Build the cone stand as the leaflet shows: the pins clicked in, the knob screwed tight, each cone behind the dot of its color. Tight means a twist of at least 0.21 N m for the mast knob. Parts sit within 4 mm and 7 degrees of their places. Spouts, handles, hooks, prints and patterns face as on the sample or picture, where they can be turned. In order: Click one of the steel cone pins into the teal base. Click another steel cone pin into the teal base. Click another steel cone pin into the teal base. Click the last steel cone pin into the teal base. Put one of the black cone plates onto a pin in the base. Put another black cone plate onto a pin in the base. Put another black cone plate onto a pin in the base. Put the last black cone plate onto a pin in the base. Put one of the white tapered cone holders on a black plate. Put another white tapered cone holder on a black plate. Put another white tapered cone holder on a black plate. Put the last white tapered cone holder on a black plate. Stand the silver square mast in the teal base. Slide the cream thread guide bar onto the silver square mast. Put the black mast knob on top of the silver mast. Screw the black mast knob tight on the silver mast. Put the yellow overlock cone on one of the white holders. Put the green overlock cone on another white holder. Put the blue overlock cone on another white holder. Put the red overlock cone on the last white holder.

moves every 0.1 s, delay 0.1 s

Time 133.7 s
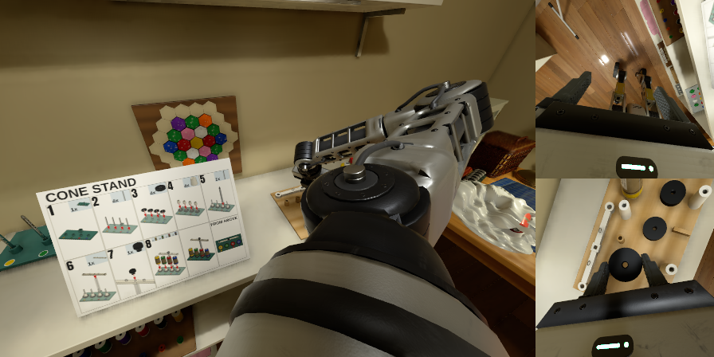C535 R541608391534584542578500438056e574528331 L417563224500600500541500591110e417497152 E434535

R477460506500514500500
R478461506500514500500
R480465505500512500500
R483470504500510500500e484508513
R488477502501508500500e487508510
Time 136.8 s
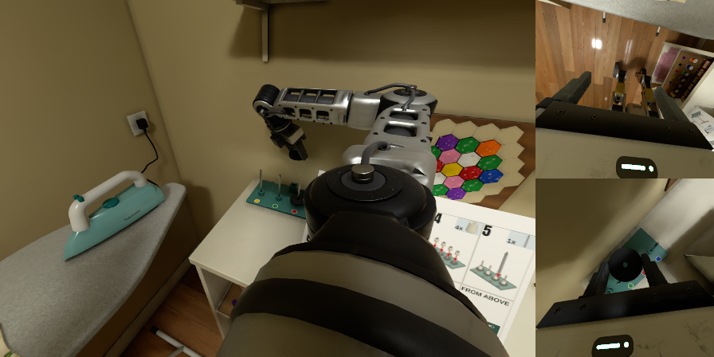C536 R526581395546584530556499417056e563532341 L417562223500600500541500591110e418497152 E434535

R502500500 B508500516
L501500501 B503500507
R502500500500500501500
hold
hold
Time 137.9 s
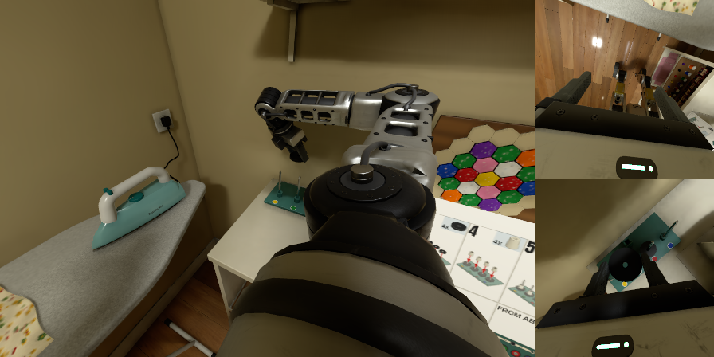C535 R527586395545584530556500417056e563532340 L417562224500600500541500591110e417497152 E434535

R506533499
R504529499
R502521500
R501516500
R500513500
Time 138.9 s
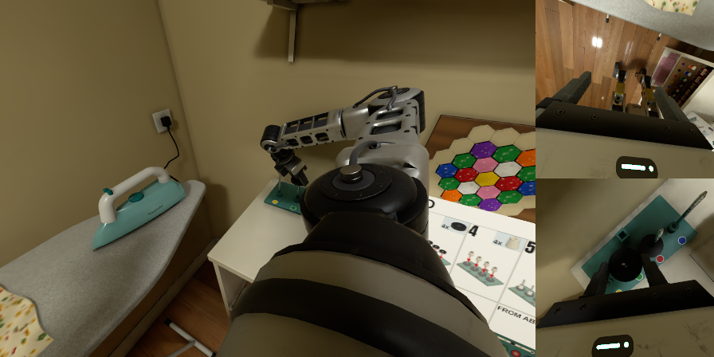C535 R529610395545584530555500417056e559533343 L417562224500600500541500591110e417497152 E434535

R500533500
R500530500
R500525500
R500518500
R500511500
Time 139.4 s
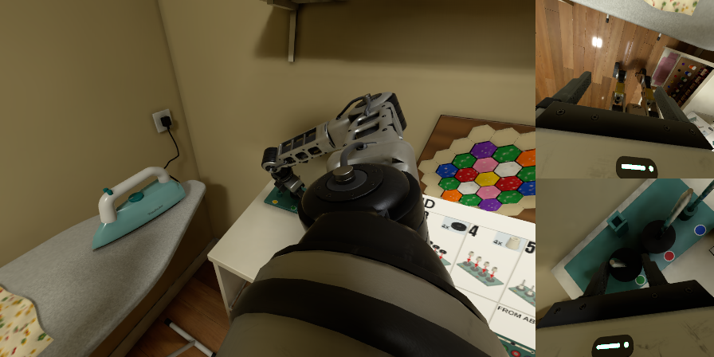C535 R529624395545584530555500417056e554536346 L417562224500600500541500591110e417497152 E434535

R500505500
hold
hold
R499500500500500500510
R499500500500500500508
hold
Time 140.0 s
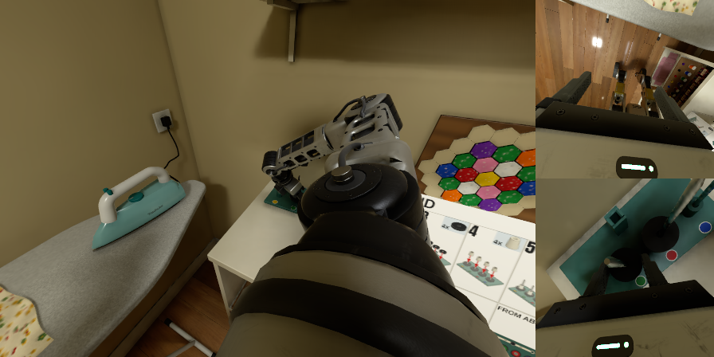C535 R529627395545584530556500417066e552537346 L417562224500600500541500591110e417497152 E434535

hold
R500498500
R500492500
R500484500
R501472499500502500500
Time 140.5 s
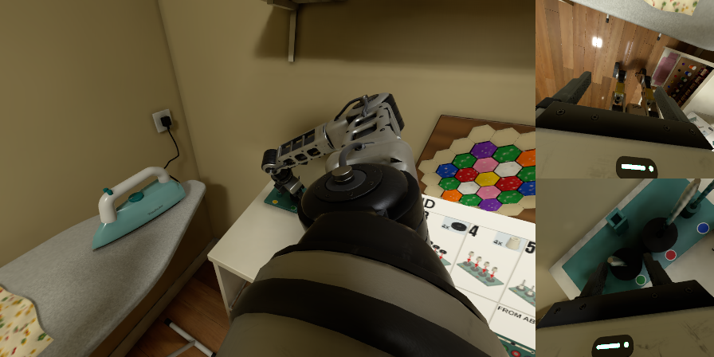C535 R529623395545584530556500417064e554536346 L417562224500600500541500591110e417497152 E434535

R501463499500505500506
R501458499500509500500e511498495
R500458499500512500500
R501458498500514500500
R501459498500514499500
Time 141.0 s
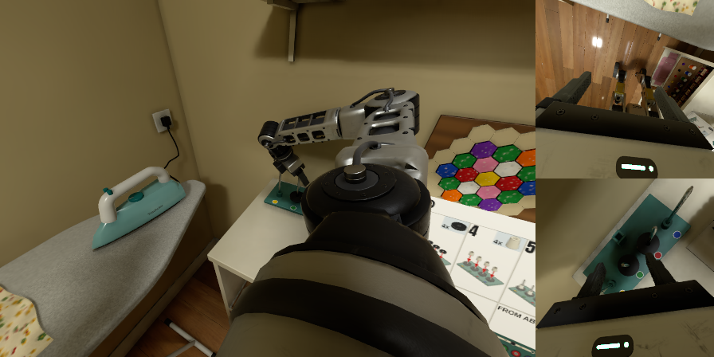C535 R529603394549584523542500409070e559534343 L417562224500600500541500591110e417497152 E434535

R501464499500513499500
R500470499500511500500
R500478499500508500500
R500485499500505500500
R500493500
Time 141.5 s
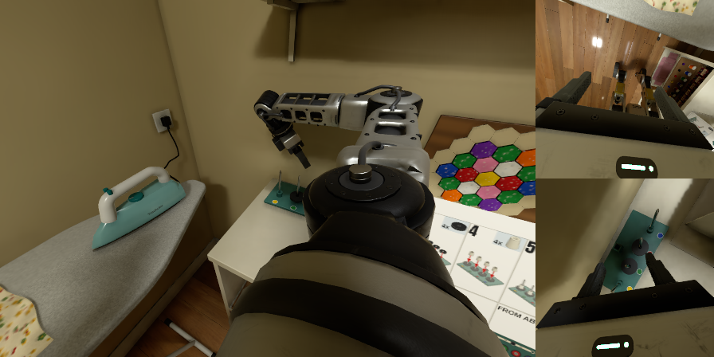C535 R530585393553584512523500403070e559533343 L417562224500600500541500591110e417497152 E434535

hold
hold
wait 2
B499500498
B495500491
B490500481
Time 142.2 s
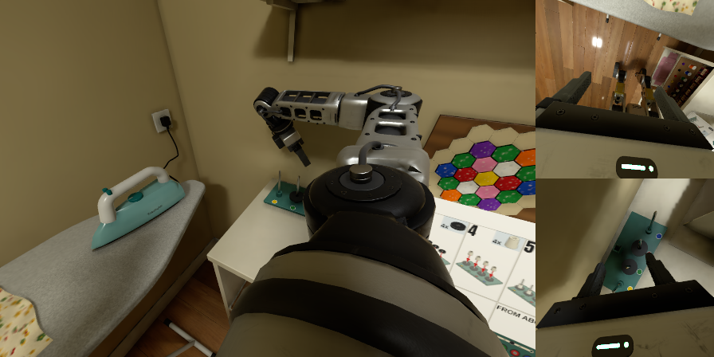C535 R530585393553584512522500403070e559533343 L418562224500600500541500591110e418497152 E434535

B484500471
R503500500 B479501462
L501500501 B475501454
R501499499 B471502446
B467502439
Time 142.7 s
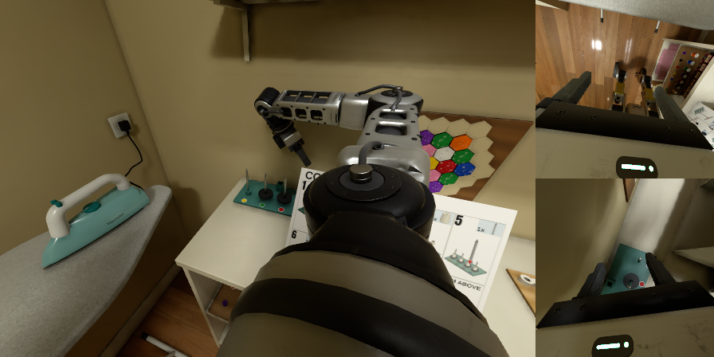C535 R530585393553584512522500403070e555533345 L418562224500600500541500591110e418497151 E434535

R501500499 B464502434
B462502429
R501500500 B460503425
B458503423
B458503422
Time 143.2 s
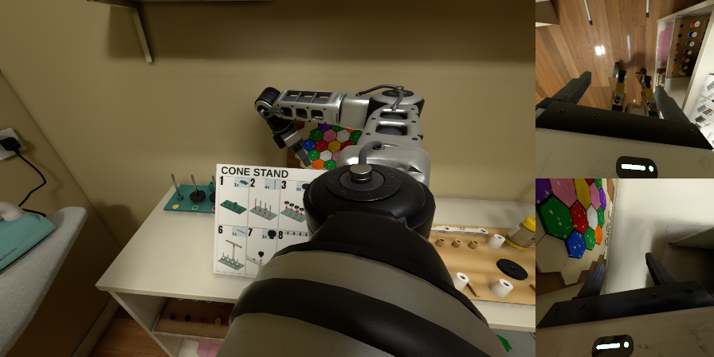C536 R531585393553584512522500403070e553533345 L418562224500600500541500591110e417497151 E434535

B458503422
B459503423
B460503426
B462503430
B465502434
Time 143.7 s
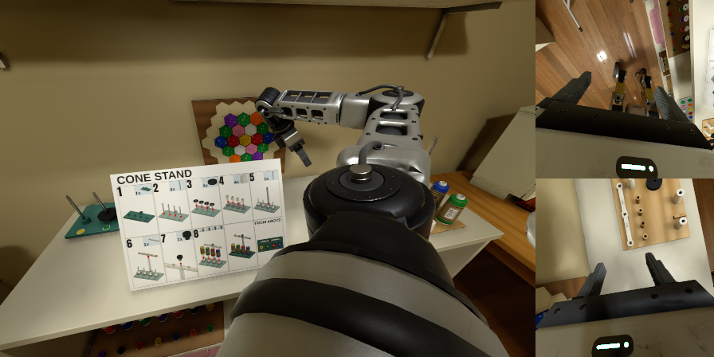C536 R531585393553584512522500403070e554533345 L417562224500600500541500591110e417497151 E434535

B468502440
B472501448
B476501456
R498500500 B481501464
B486501473
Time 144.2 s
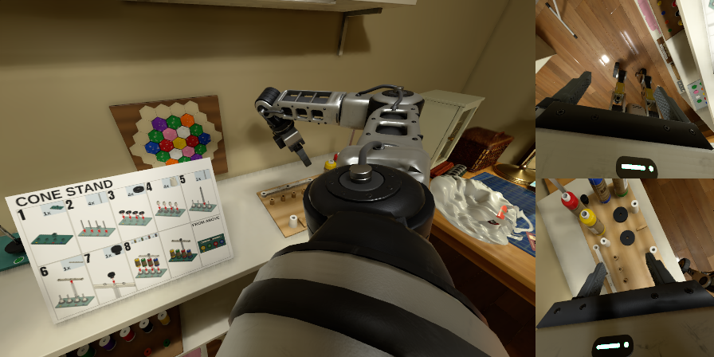C535 R530585393553584512522500403070e559533343 L417562224500600500541500591110e417497153 E434535

L499500499 B491500482
R498500500 B496500492
hold
hold
hold
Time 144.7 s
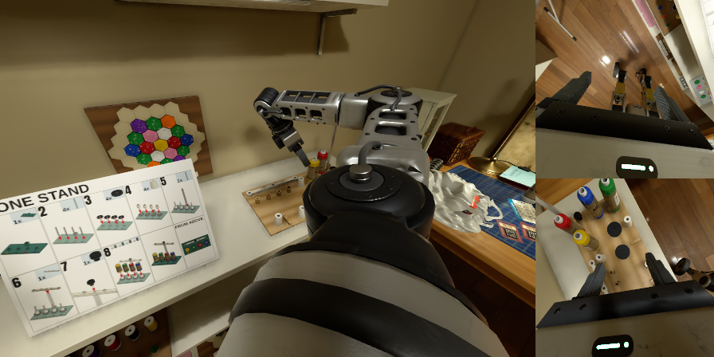C535 R530585393553584512522500403070e559533343 L418562224500600500541500591110e418497152 E434535

hold
R504506502
R508514505
R513524508
R517532511
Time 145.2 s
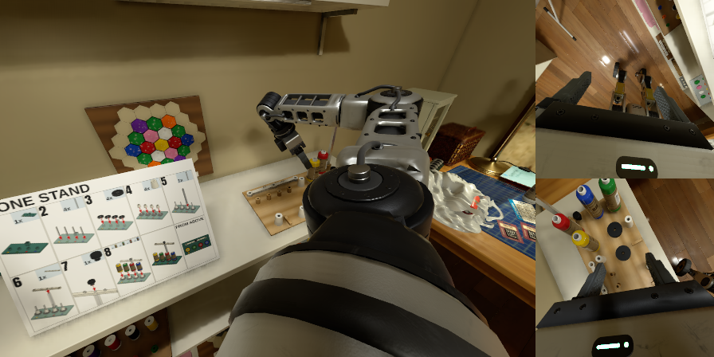C535 R533591395553584512522500403070e559533343 L417562224500600500541500591110e417497152 E434535

R518537512
R517540511500499500500
R515542509
R512542508
R508538506
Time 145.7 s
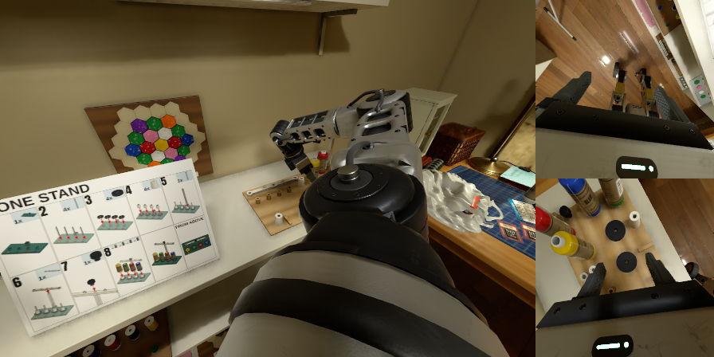C535 R542613401553584512523500403070e555535345 L417562224500600500541500591110e417497152 E434535

R505533503
R502524501
R501515501
R500507500
hold
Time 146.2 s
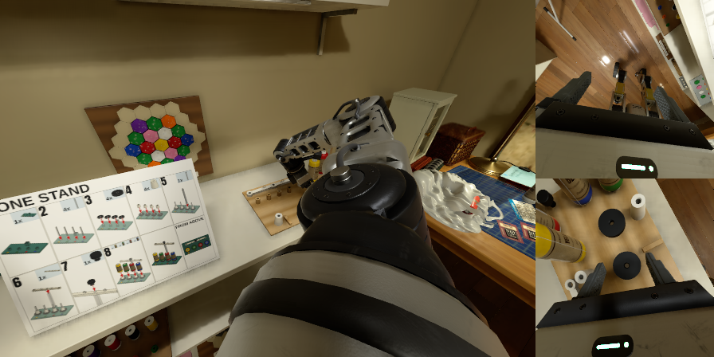C535 R544625402553584512523500403070e550538347 L417562224500600500541500591110e417497152 E434535

hold
R500500500
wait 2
R500505500
R499511500
R499514500
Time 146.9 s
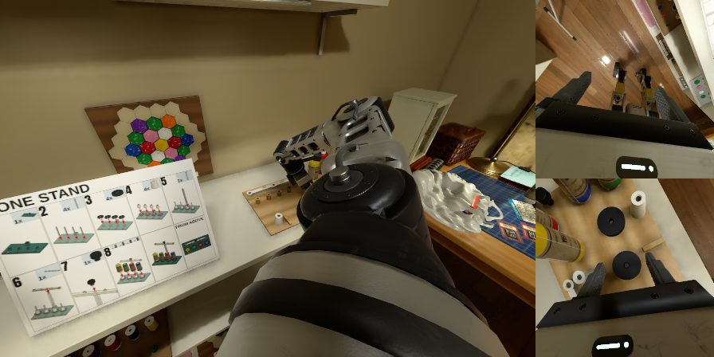C535 R543628402553584512523500403070e549539348 L417562224500600500541500591110e417497152 E434535

R500513501
R500511500
R500508500
hold
hold
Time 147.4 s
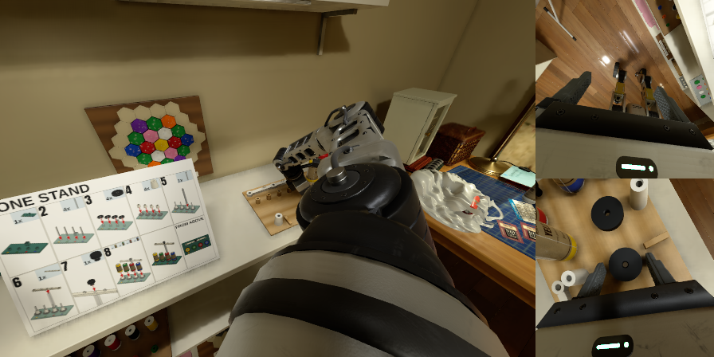C535 R543633402553584512523500403070e546541349 L417562224500600500541500591110e417497152 E434535

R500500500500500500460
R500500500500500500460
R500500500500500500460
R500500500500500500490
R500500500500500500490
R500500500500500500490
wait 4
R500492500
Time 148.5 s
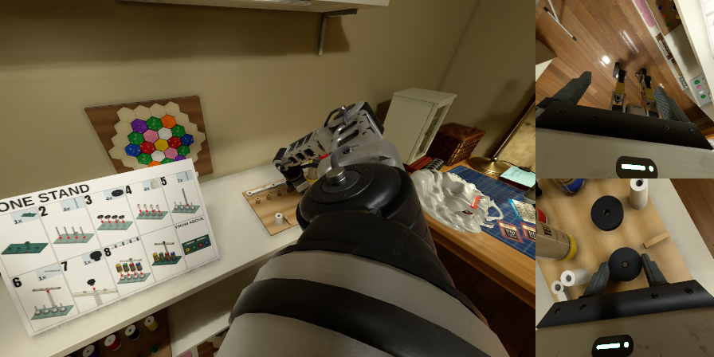C535 R543633402553584512523500403056e546541349 L417562224500600500541500591110e417497152 E434535

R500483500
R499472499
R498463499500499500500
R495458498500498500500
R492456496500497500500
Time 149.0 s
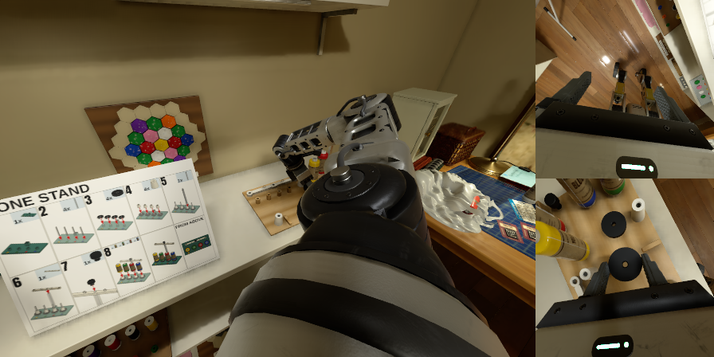C535 R543619401553584513524500403056e552537347 L417562224500600500541500591110e417497152 E434535

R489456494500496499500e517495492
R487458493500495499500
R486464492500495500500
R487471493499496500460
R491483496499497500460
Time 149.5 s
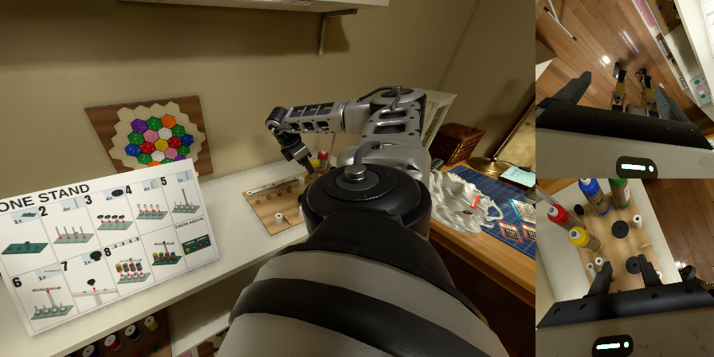C535 R535595398551584518533500406035e561533342 L417562224500600500541500591110e417497152 E434535

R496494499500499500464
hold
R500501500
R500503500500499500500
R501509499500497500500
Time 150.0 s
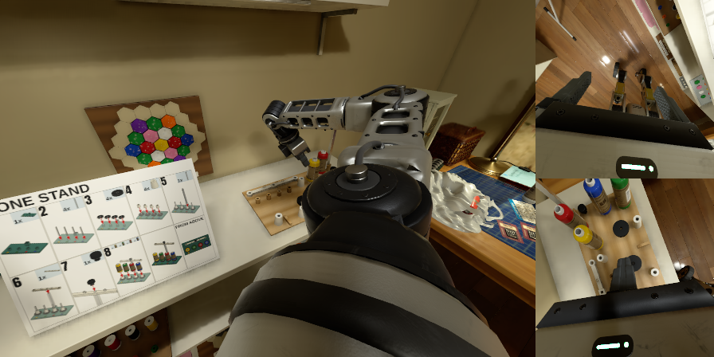C535 R534593397551584519534500406000e561533342 L417562224500600500541500591110e417497152 E434535

R502518499500494500540
R503529499500490500540
R503536498500487500540
R503540498500486500531
R503540497500486500500
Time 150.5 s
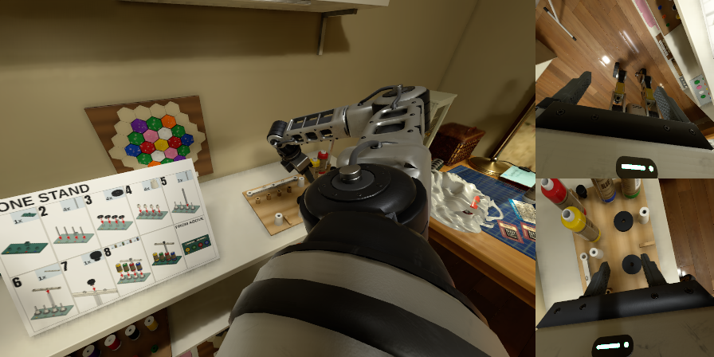C535 R536610396546584528552500415071e562532341 L417562224500600500541500591110e417497152 E434535

R503537498500488500500
R502531498500491500500
R500523499500495500500
R500514500500498500500
R500506500
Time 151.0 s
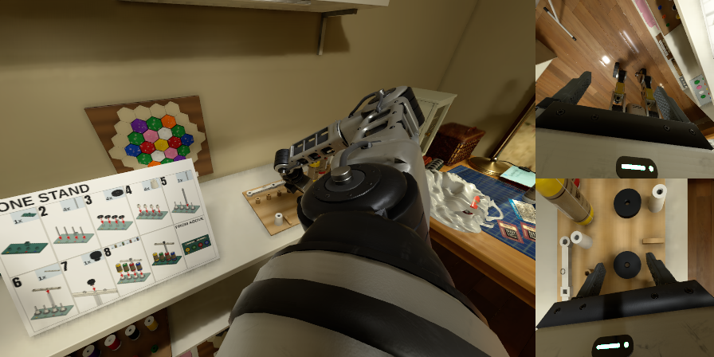C535 R537625396542584535564500423071e558533343 L417562224500600500541500591110e418497152 E434535

hold
hold
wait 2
R500505500
R500510500
R500513500
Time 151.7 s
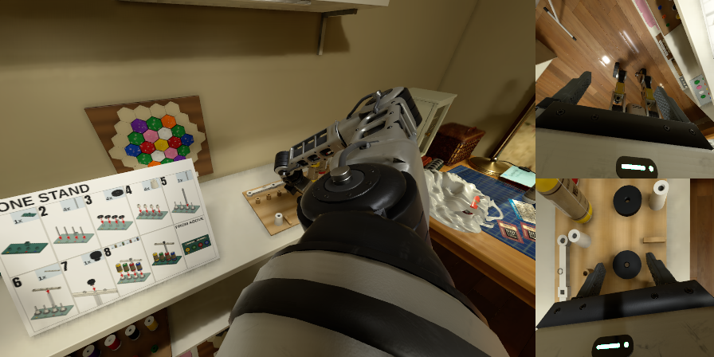C535 R537627395542584535564500423071e557534344 L417562224500600500541500591110e417497152 E434535

R500513500
R501510500
R500507500
R500504500
hold
